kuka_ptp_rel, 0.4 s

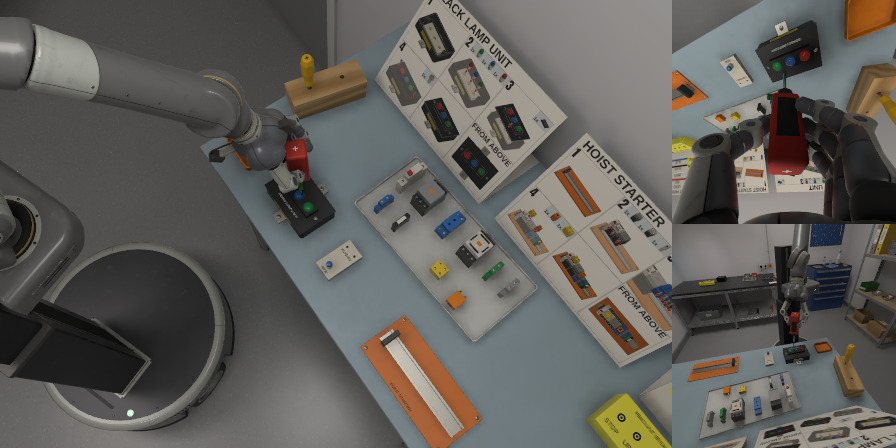R joints 24 14 -16 119 -3 27 -94, 487 -357 253, 29 -29 -92, 71 71 0, 35, tips 0 -27 174, 30 23 177, 0 31 179, -30 27 178. Torso joints 813. Camera 124 -696 1287, 28 18 -94, 56 -83 0

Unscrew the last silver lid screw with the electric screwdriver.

PTP_REL {A1 6.81, A2 2.50, A3 1.04, A4 -2.97, A5 7.10, A6 1.18, A7 -11.98}
GRIP(20.7)
